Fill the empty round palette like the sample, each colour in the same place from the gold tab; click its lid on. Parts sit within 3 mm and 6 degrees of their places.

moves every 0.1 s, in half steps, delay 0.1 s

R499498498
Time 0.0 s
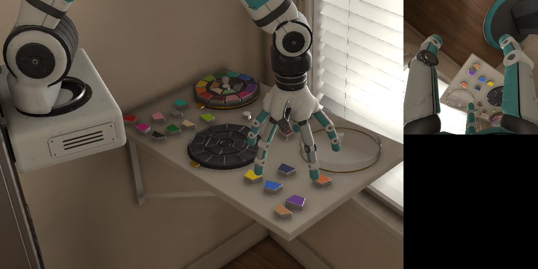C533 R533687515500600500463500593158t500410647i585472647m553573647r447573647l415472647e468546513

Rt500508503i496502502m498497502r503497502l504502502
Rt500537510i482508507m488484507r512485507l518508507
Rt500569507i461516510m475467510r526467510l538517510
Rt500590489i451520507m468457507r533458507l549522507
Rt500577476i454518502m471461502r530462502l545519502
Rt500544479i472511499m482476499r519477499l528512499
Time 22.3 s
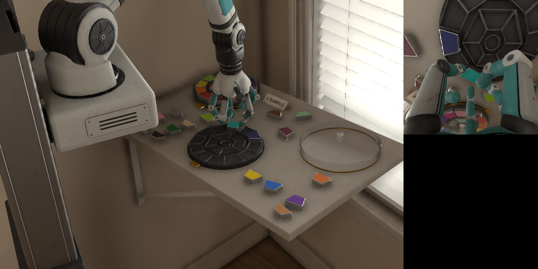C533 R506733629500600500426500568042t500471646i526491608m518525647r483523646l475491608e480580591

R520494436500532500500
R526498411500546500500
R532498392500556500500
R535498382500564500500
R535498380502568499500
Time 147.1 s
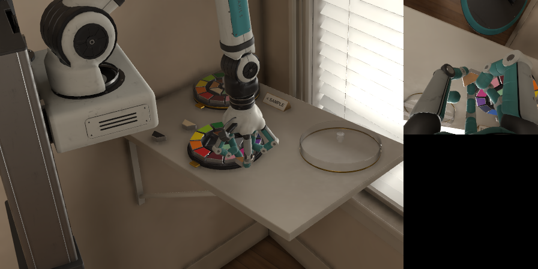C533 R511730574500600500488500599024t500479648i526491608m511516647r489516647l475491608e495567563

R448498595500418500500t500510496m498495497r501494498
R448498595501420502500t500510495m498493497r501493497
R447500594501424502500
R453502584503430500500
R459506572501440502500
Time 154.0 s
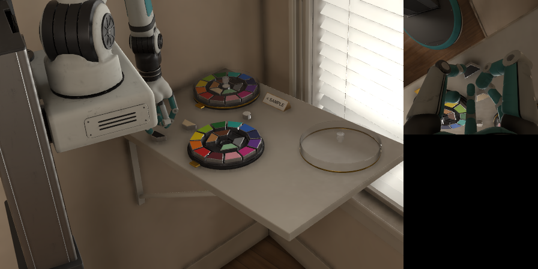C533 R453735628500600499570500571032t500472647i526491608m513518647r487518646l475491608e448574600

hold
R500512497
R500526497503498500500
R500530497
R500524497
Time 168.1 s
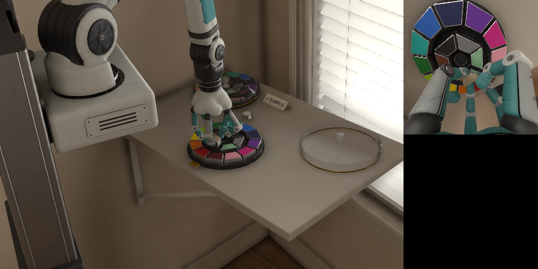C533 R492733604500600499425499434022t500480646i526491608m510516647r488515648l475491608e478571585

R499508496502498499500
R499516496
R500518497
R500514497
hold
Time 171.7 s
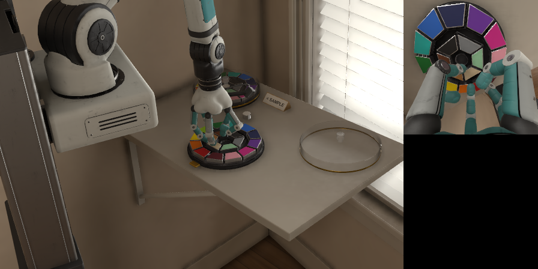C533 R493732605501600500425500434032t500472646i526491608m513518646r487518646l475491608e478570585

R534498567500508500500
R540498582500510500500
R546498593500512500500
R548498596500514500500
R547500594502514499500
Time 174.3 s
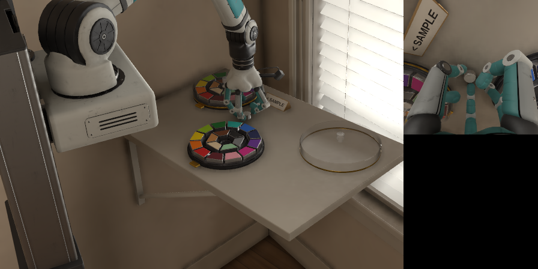C533 R515741648500600500413500450026t500476647i526491608m512516647r488516647l475491608e482596597

hold
Rt500508498m498498500r502497500
Rt500510496m498496499r503496499
Rt500512495m497494498r504494498
Rt500513493m497492497r504492497
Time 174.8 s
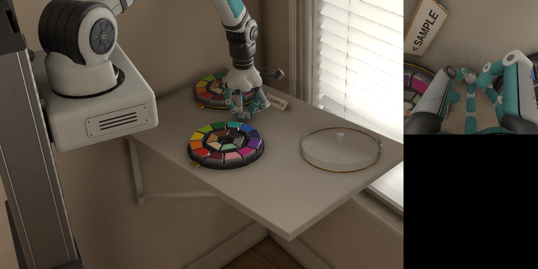C533 R515741648500600500413500450020t500482648i526491608m510515648r490515648l475491608e482596597

Rt500513492m496491495r504490495
Rt500514491m496490495r505489494
hold
hold
R499478498
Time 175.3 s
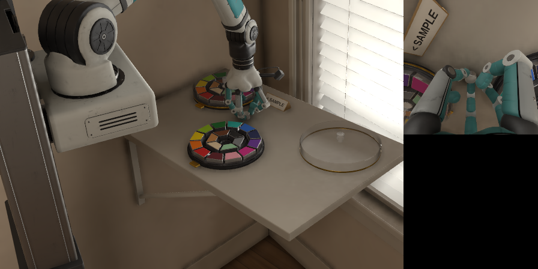C533 R515741648500600499413500450019t500483647i526491608m510515648r490515648l475491608e482596597

R499456496
R494448485
R487454465502502499500
R476466441
R468480419501504502500
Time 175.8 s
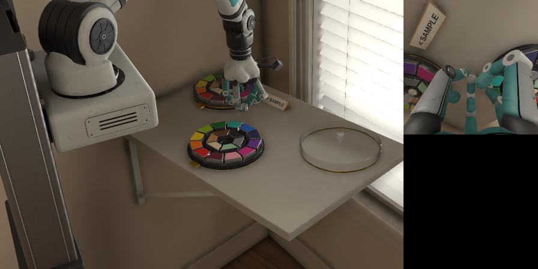C533 R514732645500600500413500450019t500483647i526491608m510515648r490515648l475491608e480587594

R460492402500504503500
R457498395498506501500
R460502398500506500500
R465506412500504500500
R473512436500504500500
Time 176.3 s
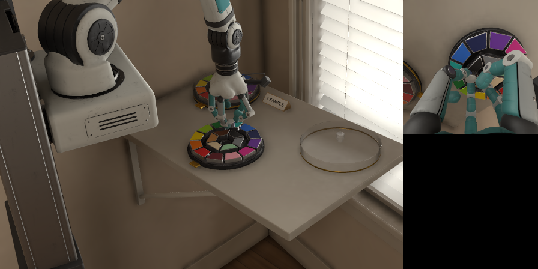C533 R502730618500600501411500455019t500483647i526491608m510515648r490515648l475491608e479574587

R482518459
R492512479
hold
hold
hold
R498506497
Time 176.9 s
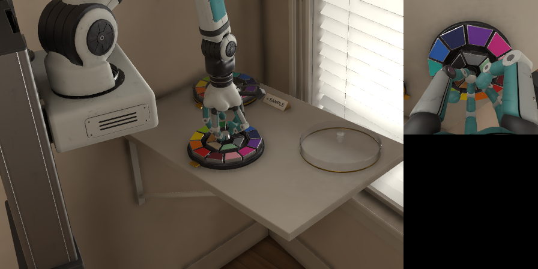C533 R499733610500600501410500456019t500483647i526491608m510515648r490515648l475491608e481573585

R498514497
R499512498
hold
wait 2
Rt500496500m500499500r500499500
Rt500494500m500499500r500499500
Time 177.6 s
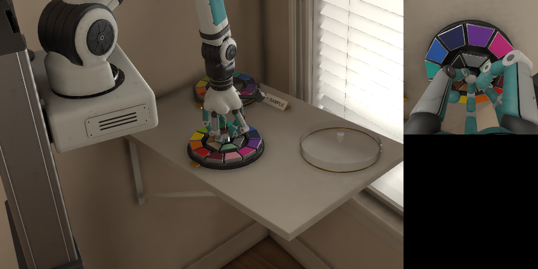C533 R499736610500600501410500456019t500483647i526491608m510515648r490515648l475491608e481575586

Rt500494500m499500500r501500500
Rt500498500r501500500
Rt500502500
Rt500504500
Rm501500500r499500500
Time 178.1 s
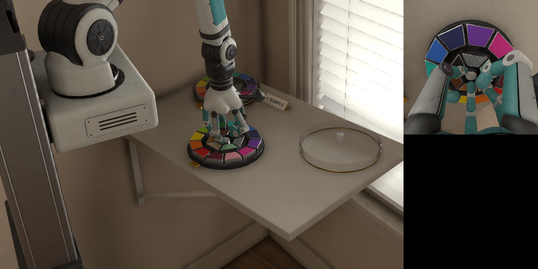C533 R499736610500600501410500456023t500477647i526491608m510515648r490515648l475491608e481575586

Rt500501500m501501499r499501499
Rm502501499r498501499
hold
Rm501501500
Rr499501500
R499496496
R499486496499500498500
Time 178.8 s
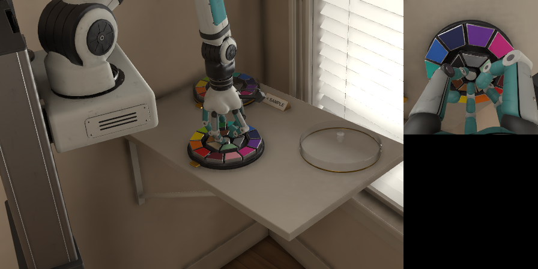C533 R499736610500600501410500456023t500480647i526491608m512516647r489516647l475491608e481575586

R499478498
R499484498500500500500
hold
R500498497
hold
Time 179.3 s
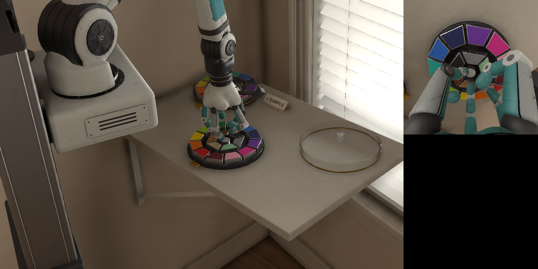C533 R499733610500600500410500456024t500480647i526491608m512516647r488516647l475491608e480573585

R500498497
R514498495500502500500
R532496493500506500500
R557494490500508500500
R578494487500510500500
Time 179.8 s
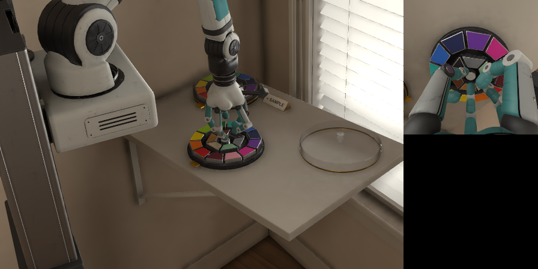C533 R503733610500600500409500458024t500480647i526491608m512516647r488516647l475491608e482573584

R595492484500512500500
R607490483500512500500
R611490483500512500500
R610492481499510498500
R609490482500508497500
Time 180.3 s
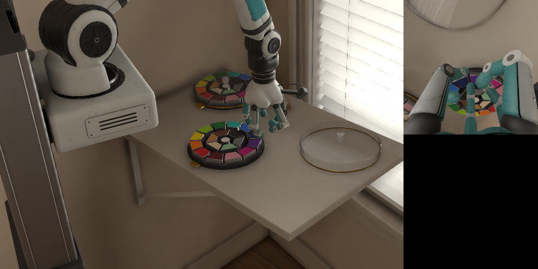C533 R529731606499600500405499468024t500480647i526491608m512516647r488516647l475491608e494577576

R610490484502508499500
R611490483500508500500
R609492482499506498500
R598492485
R584492486502502499500
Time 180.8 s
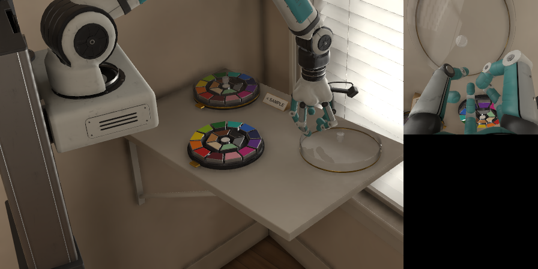C533 R559729601499600500403499474024t500480647i526491608m512516647r488516647l475491608e505586568

R562494489502502499500
R538496492
R516496495
R505498496
hold
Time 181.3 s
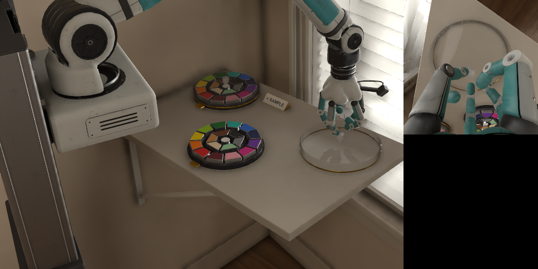C533 R574728599500600500403500476024t500480647i526491608m512516647r488516647l475491608e510593565

R499498498
hold
hold
hold
R496498498
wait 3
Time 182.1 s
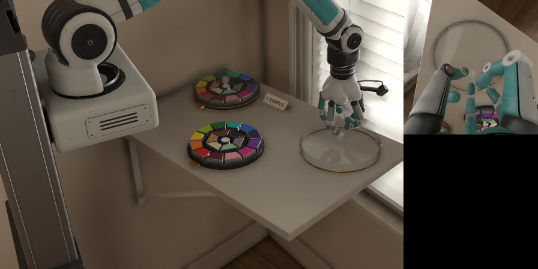C533 R574728599500600500403500476024t500480647i526491608m512516647r488516647l475491608e509593565

R500512497
R502526496
R499532496
R499524498
R499514498
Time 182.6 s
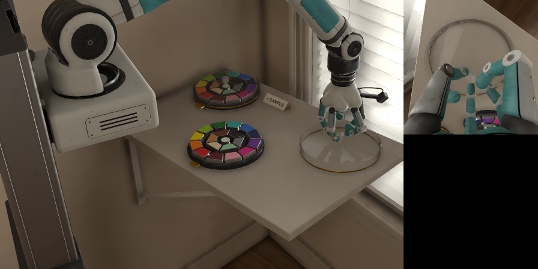C533 R574734599500600500403500476024t500480647i526491608m512516647r488516647l475491608e511597566

hold
hold
hold
Rt500504500m498497500r502497500
hold
Rt500503500
